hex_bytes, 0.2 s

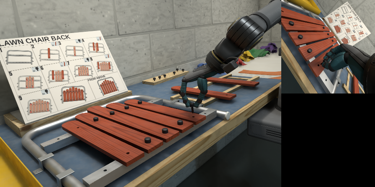R 124 210 593, -9 99 5, -85 -10 51, 8, tips 13 29 104, 20 50 105, 5 50 105. Base. Camera 289, -3 27 96, 100 10 0

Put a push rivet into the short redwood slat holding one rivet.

8027F6845800800800FFF800800800800800800800800800800800800
